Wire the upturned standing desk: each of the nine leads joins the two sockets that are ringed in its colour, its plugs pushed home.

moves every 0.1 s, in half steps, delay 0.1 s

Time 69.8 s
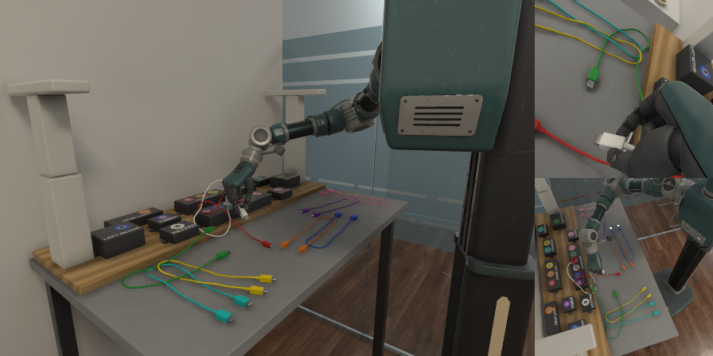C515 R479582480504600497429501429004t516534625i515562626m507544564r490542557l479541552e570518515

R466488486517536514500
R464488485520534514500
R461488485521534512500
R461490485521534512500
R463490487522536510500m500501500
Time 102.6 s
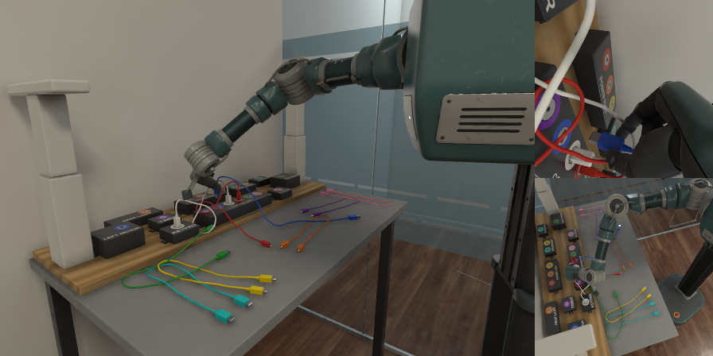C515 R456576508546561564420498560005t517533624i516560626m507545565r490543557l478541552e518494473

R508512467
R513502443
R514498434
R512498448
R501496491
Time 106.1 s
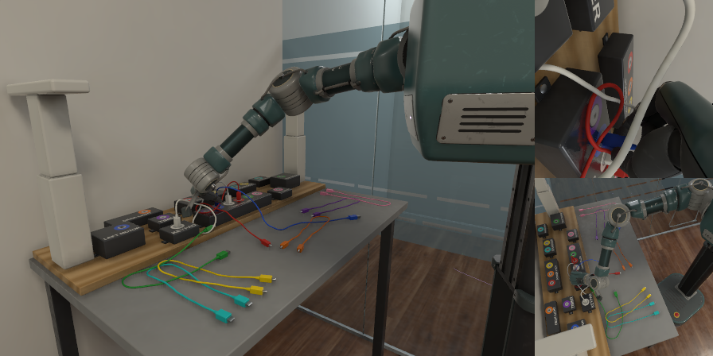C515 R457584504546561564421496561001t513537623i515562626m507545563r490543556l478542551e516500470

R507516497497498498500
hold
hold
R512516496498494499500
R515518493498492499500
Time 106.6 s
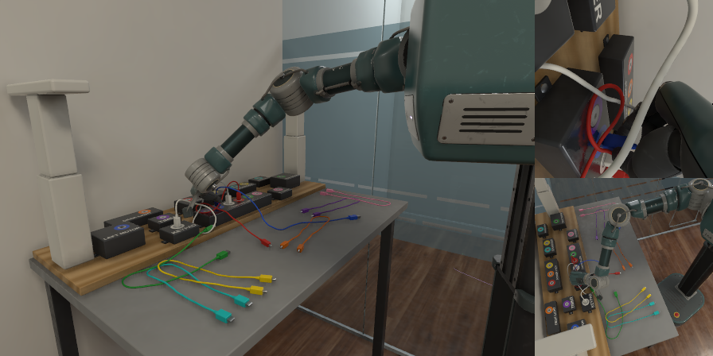C515 R457584504546561565420496560001t512537623i515562626m507545563r490543556l478542551e516500470

R515518493497502498500t508535482i509459478
R511520495497514498500
R511518495497508498500
R512518494497496498500
R512516494
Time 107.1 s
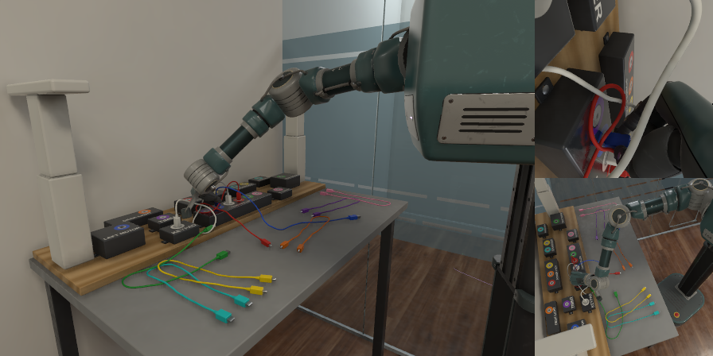C515 R457585504547561564422496562000t510540622i515565626m507545563r490543556l478542551e516501469

R510516492
R512516496498500496500
R514518500
R512518496
R509518494
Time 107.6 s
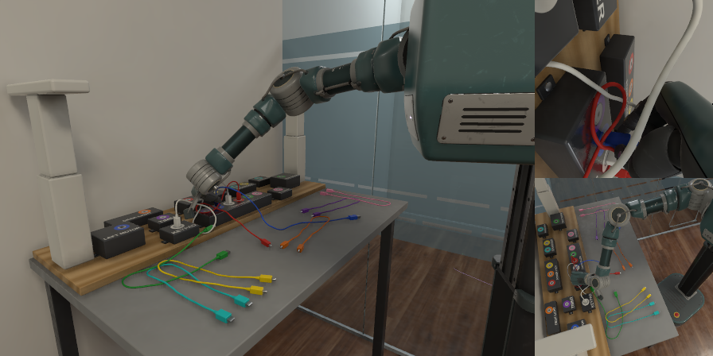C515 R457585504545561565420495560000t511541622i515565627m507545563r490543556l478542551e516500470

hold
R511516495
R511516498
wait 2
R508512498t508527486i508459480m500500501
R507508497t507512495i505474490m500499505r500499504l500499501
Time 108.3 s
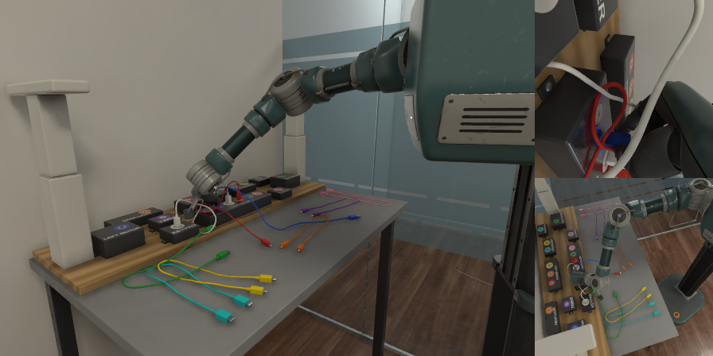C515 R457585504545561565420496560000t510541622i515565627m507545563r490543556l478542551e516500470

R504504498t505493501i501494497m499499510r500498508l500499504
R502498497496500499500t504487502i499502499m499500506r500499506l501498505
R503490499484502506500t504487502m500500503
R504474505473502515500t502490502i499503500m500500502r500500502
R505468511466502520500t501495501i500501500m500500503l500500502
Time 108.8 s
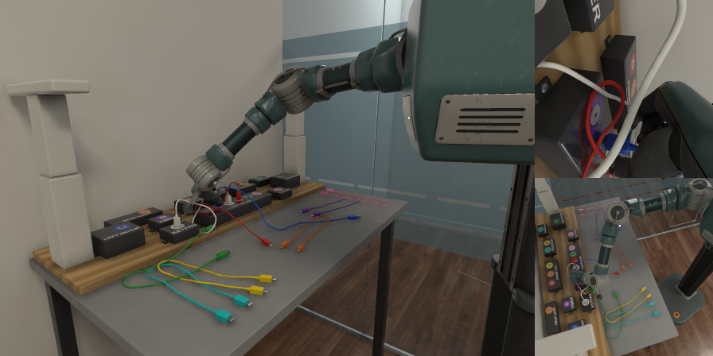C515 R457584504544567560420498561013t515527624i515566625m506544571r490541563l479540556e518499472

R505470511469502520500t500501500r500500502
R503482507479502512500m500500502r500500502l500500502
R502492501
Rt499501500
Rl501500501
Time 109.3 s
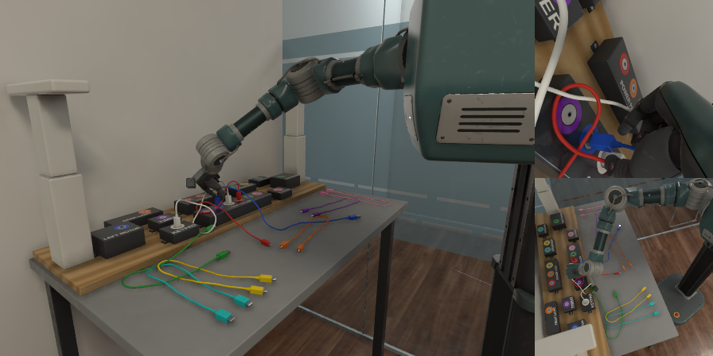C515 R457580506536581545421501562013t516527625i515567625m506543574r490541566l478539559e527492480

hold
Rt500503500i500497500
Rt500506500i500495500
R503500499i500495500
Rt500505500i501494500
Rt500505500i501494500
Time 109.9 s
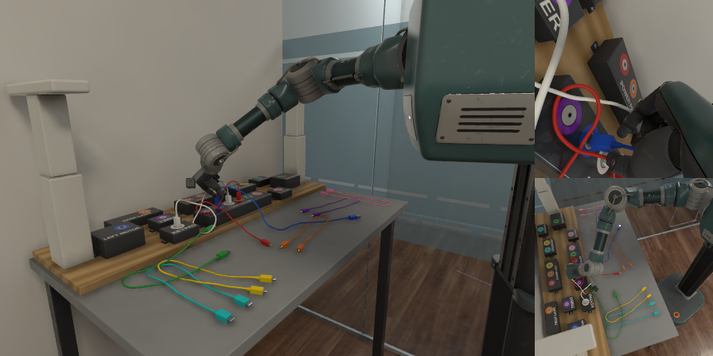C515 R457580506537581546421501562007t515531625i515563626m506543574r490541566l479539559e527492480

Rt500505500i501494500
Rt500502500i500497500
Rt500507498i501493498m500500499r500500499
Rt500510497i501490497m500500497r500500497l500500497
hold
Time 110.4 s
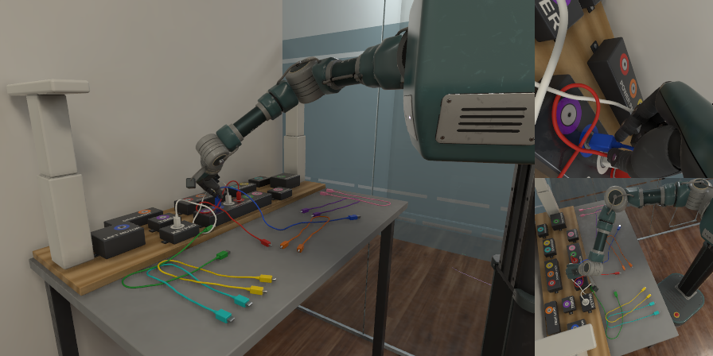C515 R457580506537581546421501562000t515535625i516558626m506543574r490541566l479539559e527492480

R502500497t501509497i501492497m500500497r500500497
R505504493t501510497i502491497m500500497r500500497l500500498
R506510492t501511496i502490496m500500497l500500498
R508516491t501512496i502489496m500500497r500500497l500501498
R511520491t501513496i502487495m500500497r500500497l501501498
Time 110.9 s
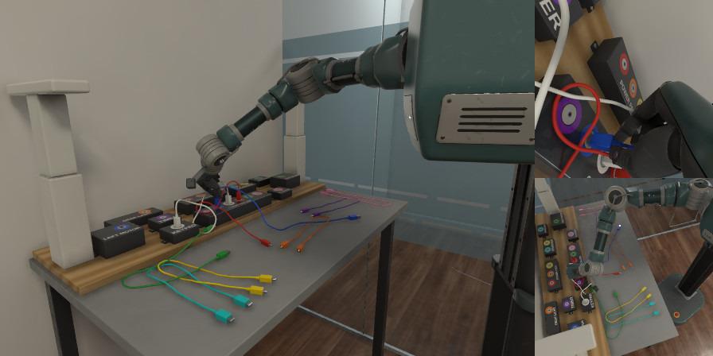C515 R457580506536581546421500562000t515538624i516555625m506544569r490541562l479540555e527492480

R514524490498500499500t502512496m500500497l501501498
R515526493m500500497r500501497l500501498
R516528491
R514528490m500501498l500501498
Rm500501498r499501499
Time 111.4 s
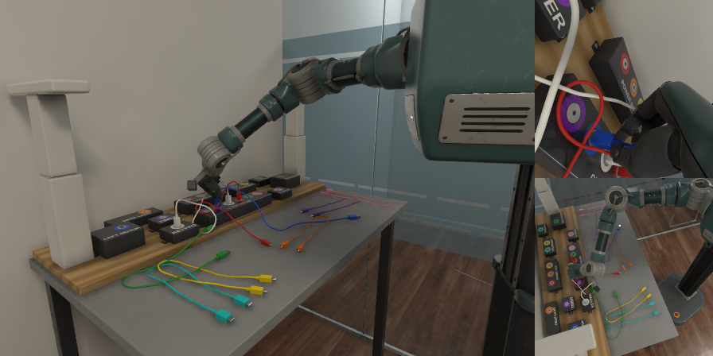C515 R458581505535581547421498562000t515540624i516557626m507544565r491541558l479541552e527493480

R508522491
hold
R509522494
R509520497
R507516497
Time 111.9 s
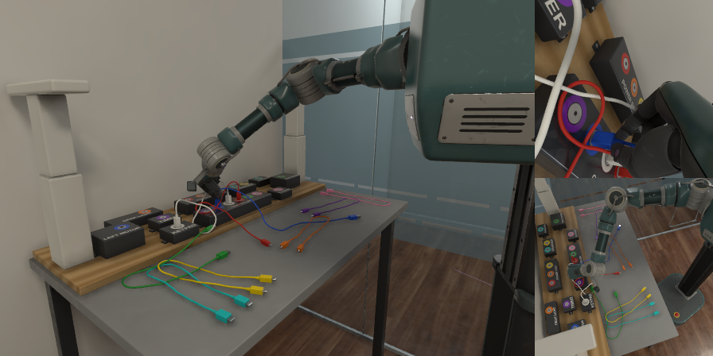C515 R458581505535581547422498562000t515541623i516558626m507545563r490542556l478542551e527493480

R507514497
R504510498
hold
hold
hold
